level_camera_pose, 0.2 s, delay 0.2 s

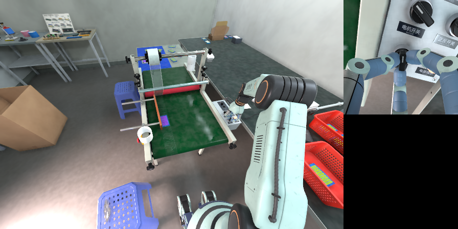R 427 659 518, -1 100 0, 100 1 2, 12, tips 0 -9 146, 13 7 145, -16 8 145. Base. Head -7 50. Camera 734, 0 77 64, 100 0 0
R607665380499600500600501502012t500500500i500500500m500500500 B500500500 E500500

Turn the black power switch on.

R607662379500600499600500501000t500507497i494495497m507495497
